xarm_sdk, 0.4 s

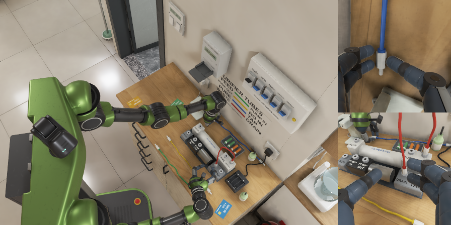R 563 40 1028, 57 71 -42, 78 -62 0, 34, tips 0 -26 145, 12 25 147, -12 25 146. L 681 368 870, 23 16 -96, -78 -56 -28, 17, tips 0 -2 140, 12 -36 147, -12 -36 147. Base. Camera 317 -434 2511, 7 48 -87, 99 -16 -1
right.set_servo_cartesian([562.7, 40.1, 1027.8, 179.7, -65.0, 51.8])
right.set_gripper_position(232)
right.move_thumb(0.0, -26.4, 145.4)
right.move_index(11.5, 25.3, 146.9)
right.move_middle(-11.5, 24.8, 146.4)
left.set_servo_cartesian([680.9, 367.7, 870.2, -163.8, 0.1, -54.3])
left.set_gripper_position(114)
left.move_thumb(0.0, -2.4, 140.2)
left.move_index(11.5, -36.4, 146.8)
left.move_middle(-11.5, -36.2, 146.5)
base.move(0.0, 0.0, 0.0)

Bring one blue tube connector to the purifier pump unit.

right.set_servo_cartesian([563.5, 40.4, 1027.4, 179.7, -64.9, 51.7])
right.set_gripper_position(233)
right.move_thumb(0.0, -26.5, 145.4)
right.move_index(11.5, 26.0, 146.9)
right.move_middle(-11.5, 24.7, 147.1)
left.set_servo_cartesian([680.7, 368.3, 867.6, -163.9, 0.1, -54.3])
left.set_gripper_position(0)
left.move_thumb(0.0, -6.6, 136.0)
left.move_index(11.5, -16.5, 146.4)
left.move_middle(-11.5, -17.1, 147.0)
